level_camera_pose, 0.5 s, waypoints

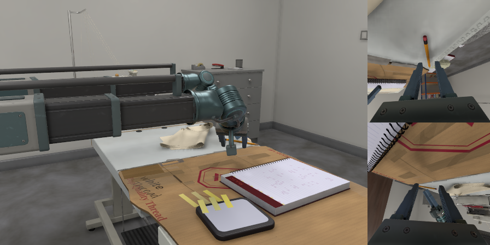R 148 280 863, 19 64 74, -97 0 24, 50. L 202 310 1063, 54 77 -34, 54 0 84, 30. Camera 335, 0 24 97, 100 0 0
R537570466519564574403500524050 L551578516554577466554500584030

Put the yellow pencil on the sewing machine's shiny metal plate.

L551583515544586472554500584030
